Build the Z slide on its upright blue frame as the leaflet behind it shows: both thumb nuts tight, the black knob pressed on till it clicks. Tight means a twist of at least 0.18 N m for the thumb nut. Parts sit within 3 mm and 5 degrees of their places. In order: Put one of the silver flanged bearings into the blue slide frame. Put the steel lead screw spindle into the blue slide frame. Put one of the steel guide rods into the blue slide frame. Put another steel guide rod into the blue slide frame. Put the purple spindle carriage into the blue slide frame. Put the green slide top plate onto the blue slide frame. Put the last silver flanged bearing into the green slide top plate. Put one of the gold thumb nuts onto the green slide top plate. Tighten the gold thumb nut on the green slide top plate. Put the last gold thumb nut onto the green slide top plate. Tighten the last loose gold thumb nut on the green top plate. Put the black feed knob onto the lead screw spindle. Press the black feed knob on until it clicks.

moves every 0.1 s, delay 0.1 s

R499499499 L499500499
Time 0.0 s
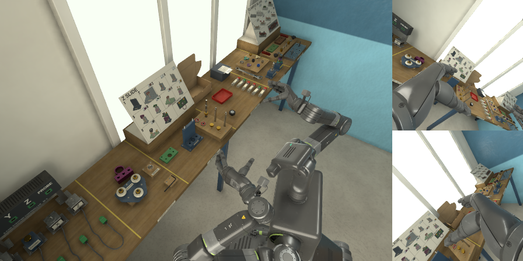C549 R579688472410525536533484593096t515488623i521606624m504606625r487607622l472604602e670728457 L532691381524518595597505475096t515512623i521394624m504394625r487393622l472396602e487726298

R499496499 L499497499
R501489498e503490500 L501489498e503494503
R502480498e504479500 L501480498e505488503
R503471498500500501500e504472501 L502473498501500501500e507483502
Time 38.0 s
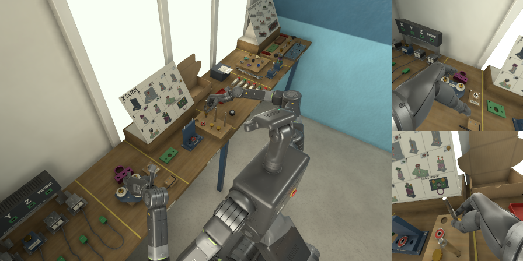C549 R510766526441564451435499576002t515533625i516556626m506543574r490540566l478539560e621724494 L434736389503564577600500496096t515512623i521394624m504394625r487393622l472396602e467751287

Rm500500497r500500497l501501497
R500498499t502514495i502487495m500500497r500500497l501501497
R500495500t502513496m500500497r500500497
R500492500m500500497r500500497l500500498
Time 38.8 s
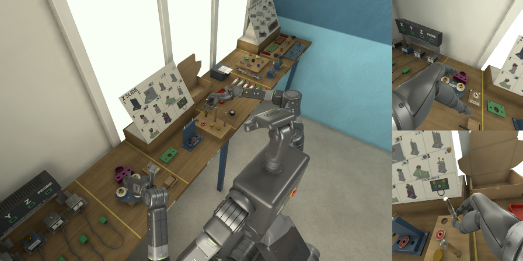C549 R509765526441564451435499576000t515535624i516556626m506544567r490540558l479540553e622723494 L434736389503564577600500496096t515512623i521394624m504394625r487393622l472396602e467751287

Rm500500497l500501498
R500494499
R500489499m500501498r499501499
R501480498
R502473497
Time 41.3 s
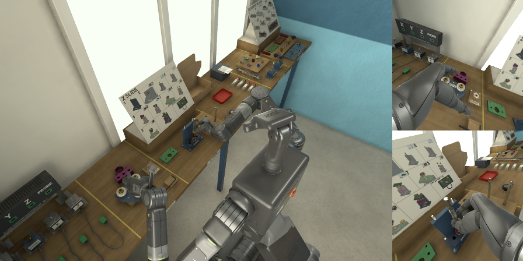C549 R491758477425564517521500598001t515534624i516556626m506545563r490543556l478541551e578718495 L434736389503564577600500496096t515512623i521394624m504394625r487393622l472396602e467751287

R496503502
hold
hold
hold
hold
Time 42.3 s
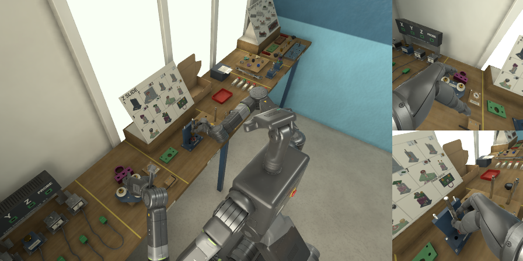C549 R489759478425564516521500598001t516534624i516556626m506545563r490543556l478541551e578718495 L434736389503564577600500496096t515512623i521394624m504394625r487393622l472396602e467751287

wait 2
R501500500
R501501500501500500500
R501503500
R501504501501500500500
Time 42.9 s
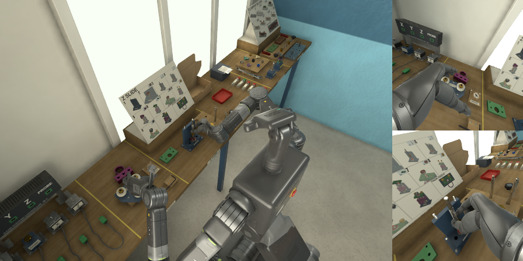C549 R489759478425564517521499598001t516534624i516556626m506545563r490543556l478541551e578718495 L434736389503564577600500496096t515512623i521394624m504394625r487393622l472396602e467751287

R502505501
R502505500
R501505500
R501505500e498499500
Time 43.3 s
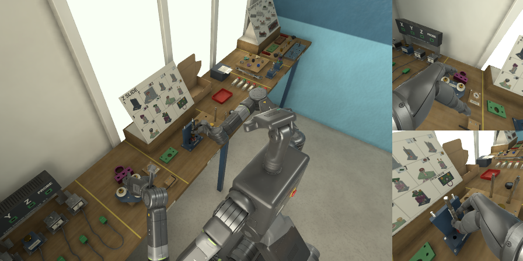C549 R490762478425564517521498598001t516534624i516556626m506545563r490543556l478541551e577720495 L434736389503564577600500496096t515512623i521394624m504394625r487393622l472396602e467751287

R501505500e497496500
R501505500e497495500
R501505501e497495499
R501504501e498497499
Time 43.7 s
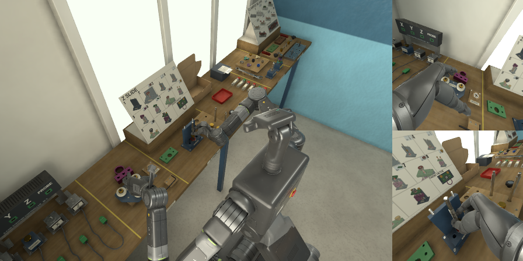C549 R490765478425564517521498598001t516534624i516556626m506545563r490543556l478541551e576719495 L434736389503564577600500496096t515512623i521394624m504394625r487393622l472396602e467751287

R501503500e499499500
hold
R501499500
hold
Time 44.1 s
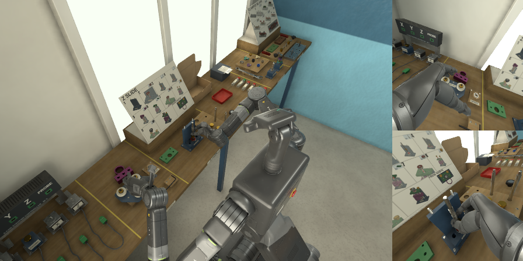C549 R490765478425564517521498598001t516534624i516556626m506545563r490543556l478541551e576718495 L434736389503564577600500496096t515512623i521394624m504394625r487393622l472396602e467751287

hold
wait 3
Rt501512497i502489497
Rt501505499i501495499
Rt500499500i500500499
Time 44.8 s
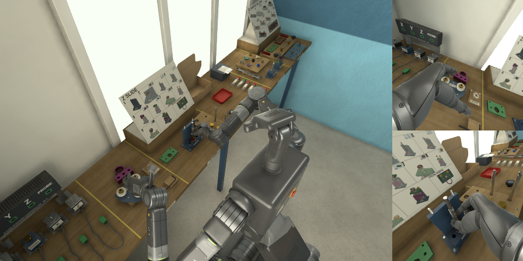C549 R489765478425564517521498598001t516535624i516556626m506545563r490543556l478541551e576718495 L434736389503564577600500496096t515512623i521394624m504394625r487393622l472396602e467751287

Ri500501500
Rt500498500i499502500
Rt500498500
Rt500496500i499504499
hold
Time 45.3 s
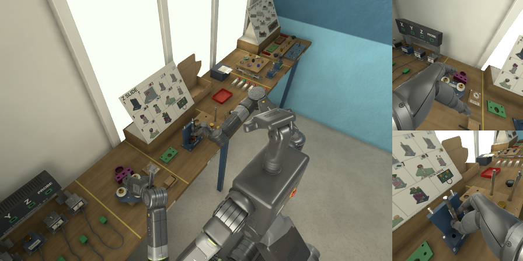C549 R489765478425564517521498598005t516532624i516559626m506545563r490543556l478541551e576718495 L434736389503564577600500496096t515512623i521394624m504394625r487393622l472396602e467751287

Rt500499500i499505500m500500502r500499502l500499502
Rm500497504r500496504l500499504
R502499500m500499507r500499505l500499503
R507499499t499500500m500500504r500499503l501499505
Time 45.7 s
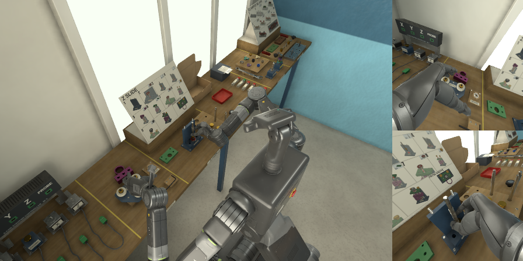C549 R489765478425564517521498598009t516530624i515564626m506543565r490541559l478540554e576718495 L434736389503564577600500496096t515512623i521394624m504394625r487393622l472396602e467751287

R515499498m500500503r500501504l501499504
R527492500m500500502l501499504
R538483503t500499500i500501500m500500502r500500503
R542476512500494500500t500496500i500504500m500500502r500500502
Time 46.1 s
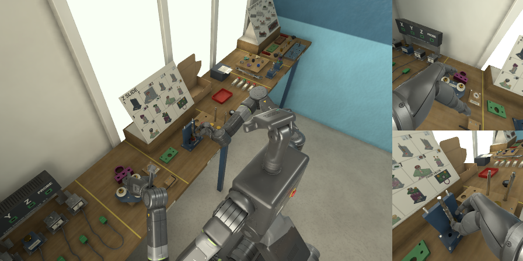C549 R495764478425564517521498598009t515530624i515564626m507543569r490541563l479539558e580718496 L434736389503564577600500496096t515512623i521394624m504394625r487393622l472396602e467751287

R541473520500487500500m500500502
R541471526500484500500t500497500m500500502r500499501
R542470527500485500500m500500502r500499501
R542470528500486500500m500500502
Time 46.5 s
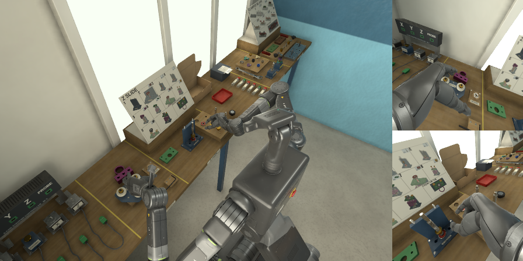C549 R511754484424564507508498600015t515526624i515568626m507543572r490541565l479539559e609711497 L434736389503564577600500496096t515512623i521394624m504394625r487393622l472396602e467751287

R541471529500486500500r500500501
R541475529499484500500
R541481529499483500500
R540496529500483501500
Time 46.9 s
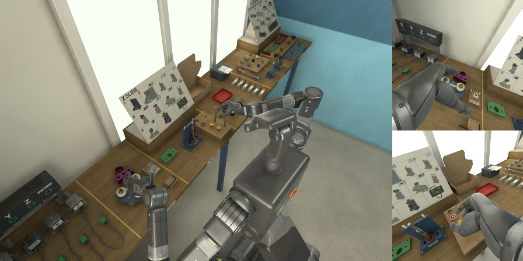C549 R527743495424565491487499599015t515526624i515568626m507543574r490540566l479539559e645713484 L434736389503564577600500496096t515512623i521394624m504394625r487393622l472396602e467751287

R538514528500485501500
R534532525500487500500
R527542521500488500500e513504483
R515544514501491500500e504501495
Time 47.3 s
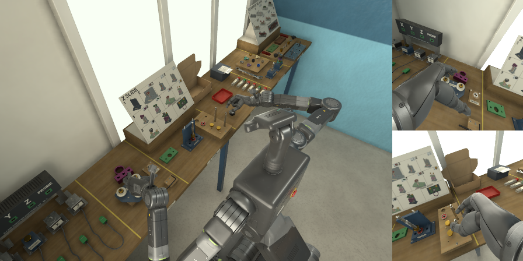C549 R544749507428564473465500594015t515526624i515568626m507543574r490540566l479539559e662718469 L434736389503564577600500496096t515512623i521394624m504394625r487393622l472396602e467751287

R503539507501494500500e496500504
R494530499500496499500
R489519495
R490509496
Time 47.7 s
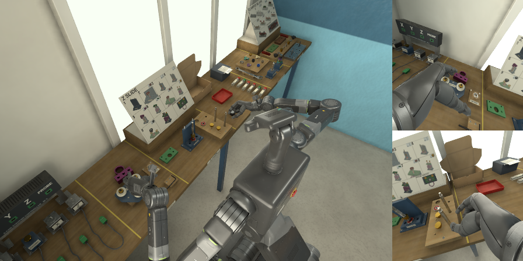C549 R546764509430564468458499591015t515526624i515568626m507543574r490540566l479539559e659718472 L434736389503564577600500496096t515512623i521394624m504394625r487393622l472396602e467751287

hold
hold
hold
hold
hold
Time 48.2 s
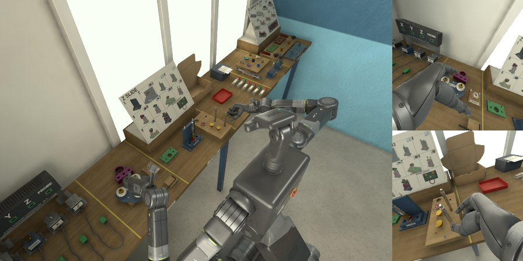C549 R544765508430564468458499591015t515526624i515568626m507543574r490540566l479539559e658718473 L434736389503564577600500496096t515512623i521394624m504394625r487393622l472396602e467751287

R498500500
R497500500
hold
hold
hold
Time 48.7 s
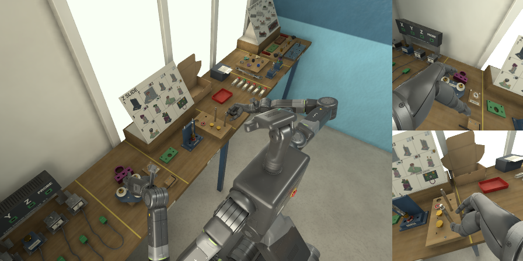C549 R543765508430564468458499591015t515526624i515568626m507543574r490540566l479539559e658718473 L434736389503564577600500496096t515512623i521394624m504394625r487393622l472396602e467751287

R497500499t500501500i500497499
R494501497t501505499i501493498r500500499
R490502496t500502500i500497500r500499500
R488502495501500500500t500503500i500498500r500500499
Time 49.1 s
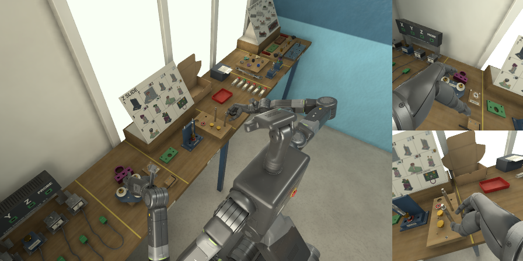C549 R542766507430564468458499591010t515528624i516564625m507543574r490540566l479539559e657717474 L434736389503564577600500496096t515512623i521394624m504394625r487393622l472396602e467751287

R489501496t500506499i500494499m500501498r500500498l500500498
R491501496t499500500i500501500m500501501r500500501l500500501
Rt500498500r500500501l500500501
hold
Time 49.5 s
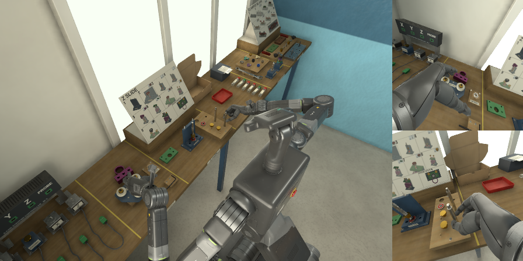C549 R538767505430564468458499591009t515530624i516564625m507544574r490540566l479539560e654717477 L434736389503564577600500496096t515512623i521394624m504394625r487393622l472396602e467751287

R499499500
Rt500502500i500498500
Rt500504500i500496500
Ri500496500
Rt500503500i500496500
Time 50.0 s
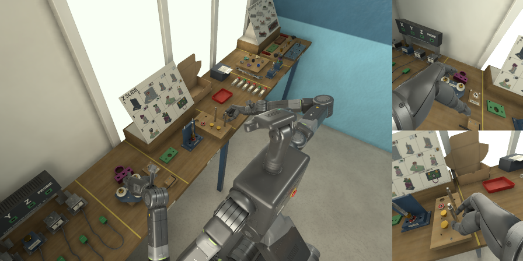C549 R538767505430564469458499591007t515531624i516562625m507544574r490540566l479539560e654717477 L434736389503564577600500496096t515512623i521394624m504394625r487393622l472396602e467751287

Rt500503500i501496500
Rt500503500i501495500
Rt500503500i501495500
Rt500501500i500498500
